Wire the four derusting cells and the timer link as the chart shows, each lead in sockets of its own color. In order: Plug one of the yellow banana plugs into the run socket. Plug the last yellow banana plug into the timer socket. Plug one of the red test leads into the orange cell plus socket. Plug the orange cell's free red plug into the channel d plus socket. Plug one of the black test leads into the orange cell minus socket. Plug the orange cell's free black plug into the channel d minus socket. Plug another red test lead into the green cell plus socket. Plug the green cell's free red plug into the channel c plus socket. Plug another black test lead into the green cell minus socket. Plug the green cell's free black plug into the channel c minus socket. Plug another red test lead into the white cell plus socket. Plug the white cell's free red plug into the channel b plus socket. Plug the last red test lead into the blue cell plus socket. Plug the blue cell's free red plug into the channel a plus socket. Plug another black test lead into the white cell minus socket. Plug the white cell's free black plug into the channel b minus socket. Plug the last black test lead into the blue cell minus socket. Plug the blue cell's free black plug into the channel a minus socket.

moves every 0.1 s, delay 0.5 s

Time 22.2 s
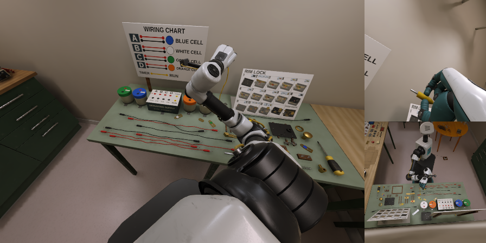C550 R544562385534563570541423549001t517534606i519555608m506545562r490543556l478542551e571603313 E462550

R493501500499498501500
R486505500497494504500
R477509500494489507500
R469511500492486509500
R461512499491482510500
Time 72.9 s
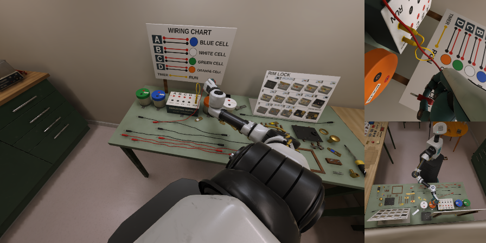C550 R554615418562528573424500565000t518534607i519553609m507545563r490543556l478542551e587599301 E462550

R499519499500500501500
R499514499
R499510499
R499505500
hold
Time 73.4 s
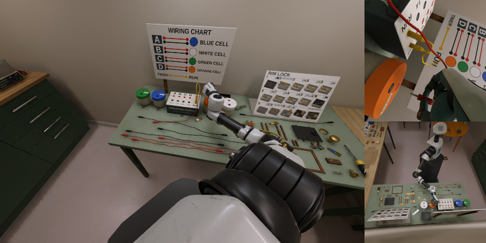C550 R553624418561532573424496565000t518534607i519553609m507545563r490543556l478542551e583604299 E462550

hold
hold
hold
R499500499
R499503499
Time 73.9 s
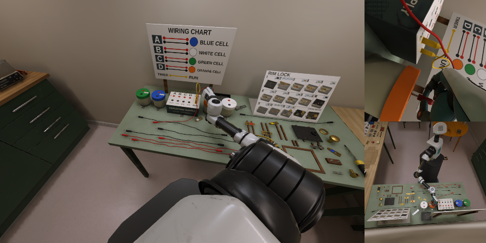C550 R553631418560532573424496565000t518534607i519553609m507545563r490543556l478542551e579609298 E462550

R499507499
R499509499
hold
hold
R500502500
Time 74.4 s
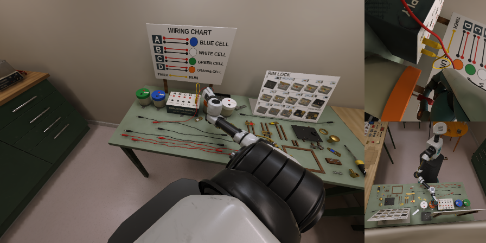C550 R553631418560532573424496565000t518534607i519553609m507545563r490543556l478542551e579609298 E462550

hold
hold
R499502500500500500500t501509495i502489493
R499503500t499500500i500499500
R499501500t500498500i500502500
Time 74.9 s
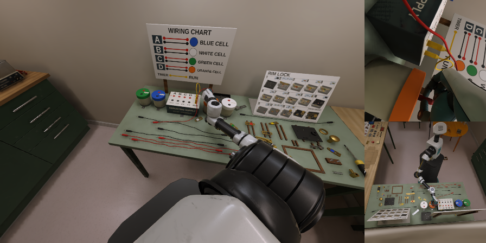C550 R553634418560532573424496565000t517534607i519553609m507545563r490543556l478542551e578610297 E462550

R499499500t500495500i499504500
R500497500t501493500i499510499m500499503r500499502l500499501
R500493500500500499500i499509498m500499506r500500504l501498504
R500480499501500496500t501500500i500505499r500499504l501499503
R500467499501500494500t500505499i500500499m500500506r500498506l501498505
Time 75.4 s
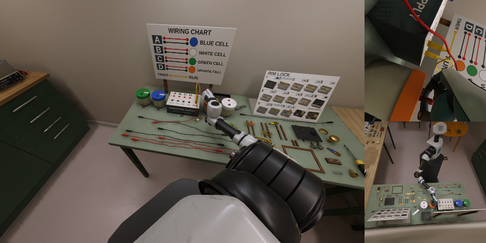C550 R552634418560532573424495564001t517533607i519554610m507545563r490543556l478542551e578610298 E462550

R500472499501500494500m500500506r500498505l500500503
R500486500500500497500r500500504l500500503
R500497499r500500504l500500502
Rr500500504
hold
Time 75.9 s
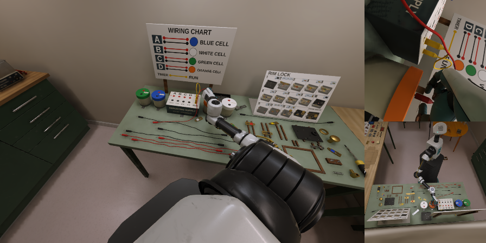C550 R553630417561530573424497564011t518527607i518563608m506544568r490542560l478541554e579609297 E462550

Rr500500501l501500501
Rt500504500i500495500m500500501r500500499l501499501
hold
Ri500495500
Rt501502500i501495500
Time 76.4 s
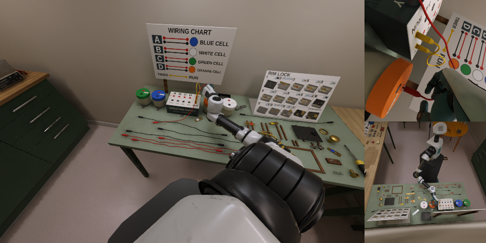C550 R553625417562528573423500564006t517532606i518562608m507544574r490541567l478540558e582606299 E462550

Rt500502500i500495500
Ri501495499
Rt500496500i501495499
Rt500496500i501495499
hold
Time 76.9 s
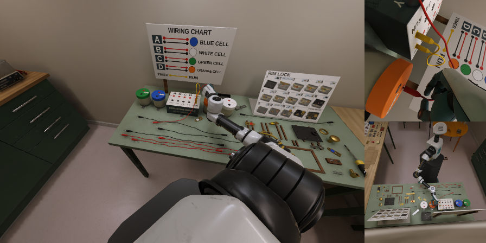C550 R553625417562528573423500564000t517536606i518557608m507543574r490540566l479539559e582606299 E462550

Rt500501500i500500499
R499500500t501513494i502490493m500500498r500500498l500501499
R499505499t503524486i504481484m500500497r500500497l500500497
R499510499t504528479i506476478m500500497l501500497
R500516498m500500497r500500497l501501497
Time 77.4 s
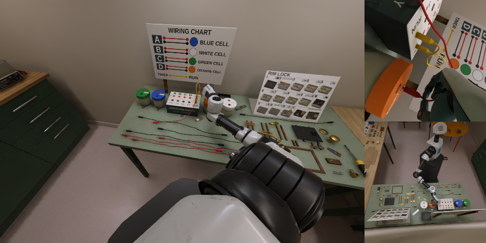C550 R553625417562528573423500564000t518534606i520550608m507543574r490540566l479539559e582606299 E462550

R500519497t505528479i506476477m500500497r500500497l501501498
R500515498m500500497l500500498
R501512499t504526480i506476478m500500497r500500497l500500498
R502505501t505526479m500500497l500500498
R502498502t505527479i507475477m500500497r500501497l500501498
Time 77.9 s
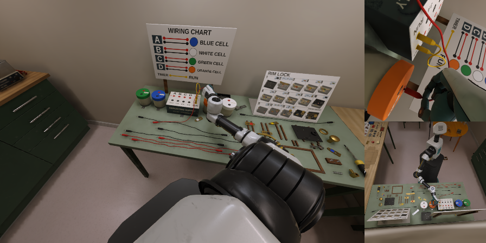C550 R553626418562527574423500564000t517537606i520550607m507544572r490540564l479539557e581607299 E462550

R501497501t505527478i507475476m500500497r500501497l500501498
Ri507474475m500500497
Rt505528477m500501498r500501498l500501499
Rm500501498l500501499
hold
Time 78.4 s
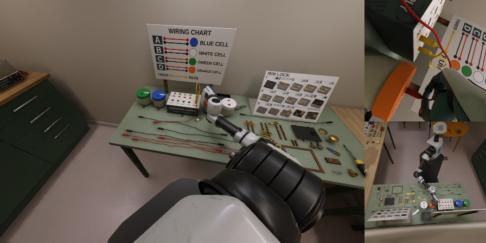C550 R553627419561528574423500564000t517538606i519550608m507544567r490540560l479540553e580608299 E462550

R499499500t504524482i505479480m499500500r500501500l500500501
R499498500t502508494i502496493m500500502r500499504l500500503
R498497500t500487500i498518500m500499506r500497505l501498506
Rt499482501i497524500m500497509r500498507l501498507
R497497498t498480500i493526501m500498508
R496496495t499487501i497512500m500500506r500501503l500499503
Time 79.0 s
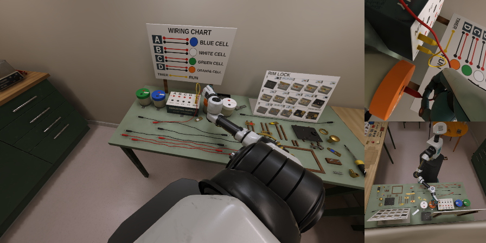C550 R553626418562528574423500564000t517539606i519550608m507545563r490542557l478542551e581607299 E462550

R493494491t499496500i498503500r500500502
R488492486r500500502
R484487482t500501500
R481481478i500499500m499501500
R477482478500501505500
